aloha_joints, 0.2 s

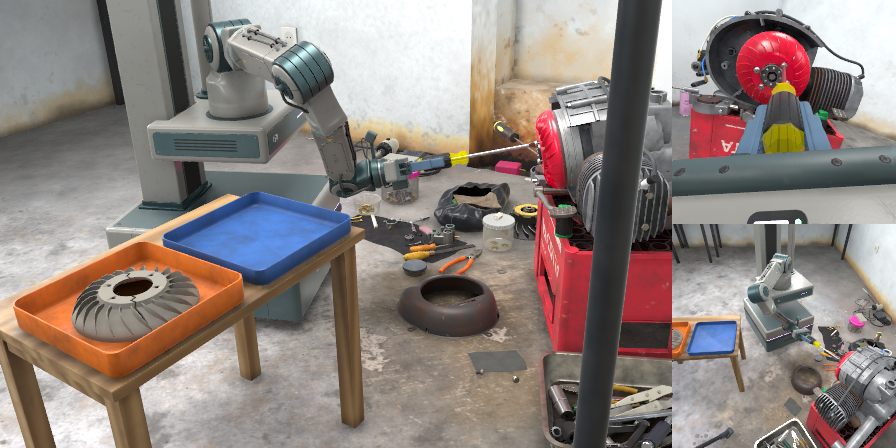R joints 49 85 26 123 -53 -95 -55, 557 -56 392, 98 13 17, 7 -95 31, 31. Torso joints 99. Base. Camera 746 -1589 952, -25 87 -42, 97 25 -6
[0.860, 1.483, 0.459, 2.149, -0.924, -1.660, -0.967, 0.28, 0.099, 0.000, 0.000, 0.000]

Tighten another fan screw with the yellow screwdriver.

[0.963, 1.552, 0.540, 2.136, -1.004, -1.556, -0.539, 0.19, 0.100, 0.000, 0.000, 0.000]
